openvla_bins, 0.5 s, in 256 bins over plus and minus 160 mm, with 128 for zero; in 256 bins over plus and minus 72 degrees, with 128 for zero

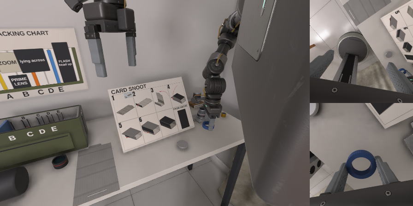R 275 111 735, 2 90 43, 5 -43 90, 56. L -88 -91 349, 3 90 43, 40 -40 82, 110. Base. Camera 492, -3 -90 -43

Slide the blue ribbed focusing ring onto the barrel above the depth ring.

137 67 196 128 128 128 107 128 128 128 128 128 128 255 128 128 128
